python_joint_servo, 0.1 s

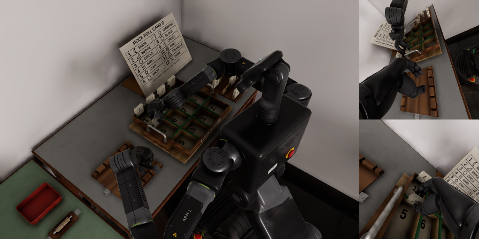R joints 91 2 -97 92 49 -78 85, 478 126 82, 2 0 -100, 98 21 2, 22, tips 14 28 125, 24 65 126, 6 65 125, -10 40 60, -22 41 54. L joints 103 113 -89 134 116 -68 -38, 256 348 165, 0 0 -100, -54 84 0, 30, tips 15 -25 124, 24 -70 125, 7 -69 125, -10 -41 66, -22 -39 60. Torso joints 252. Base. Camera -261 634 1150, 48 -42 -77, -66 -75 1
right.servo_j([1.595, 0.034, -1.684, 1.613, 0.848, -1.359, 1.488])
right.gripper.move(0.022)
right.move_thumb(0.014, 0.028, 0.125)
right.move_index(0.024, 0.065, 0.126)
right.move_middle(0.006, 0.065, 0.125)
right.move_ring(-0.010, 0.040, 0.060)
right.move_little(-0.022, 0.041, 0.054)
left.servo_j([1.792, 1.964, -1.551, 2.339, 2.021, -1.193, -0.667])
left.gripper.move(0.030)
left.move_thumb(0.015, -0.025, 0.124)
left.move_index(0.024, -0.070, 0.125)
left.move_middle(0.007, -0.069, 0.125)
left.move_ring(-0.010, -0.041, 0.066)
left.move_little(-0.022, -0.039, 0.060)
torso.move(0.252)
base.move(0.000, 0.000, 0.000)

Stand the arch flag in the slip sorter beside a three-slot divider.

right.servo_j([1.603, 0.035, -1.677, 1.616, 0.856, -1.366, 1.484])
right.gripper.move(0.025)
right.move_thumb(0.015, 0.025, 0.125)
right.move_index(0.024, 0.068, 0.126)
right.move_middle(0.006, 0.068, 0.125)
right.move_ring(-0.010, 0.041, 0.063)
right.move_little(-0.022, 0.041, 0.057)
left.move_thumb(0.015, -0.024, 0.124)
left.move_middle(0.006, -0.069, 0.125)
left.move_ring(-0.010, -0.040, 0.065)
left.move_little(-0.021, -0.039, 0.060)
